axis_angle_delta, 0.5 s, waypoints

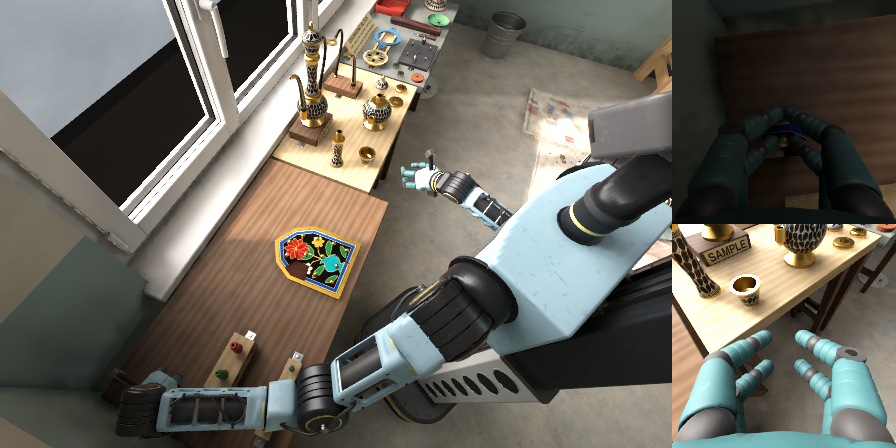R 451 -168 69, 77 -15 -62, -20 -98 -1, 23, tips 19 -20 131, 19 20 131, -19 20 131, -19 -20 131. L 340 724 28, 33 13 -93, 38 -92 0, 0, tips 19 6 132, 19 -8 132, -19 -13 131, -19 13 131. Base. Camera 99 456 869, 37 -34 -87, -60 -80 6

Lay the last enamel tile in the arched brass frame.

right position: 0.0 0.0 0.0; gripper: 2.3; thumb: 0.0 0.0 0.0; index: 0.0 -0.1 0.0; middle: 0.0 0.0 0.0; ring: 0.0 0.0 0.0
left position: 0.0 0.0 0.9; thumb: 0.0 -0.2 -0.2; index: 0.0 0.4 -0.3; middle: 0.0 0.8 -0.2; ring: 0.0 -0.7 -0.1
base: 0.0 0.0 0.0
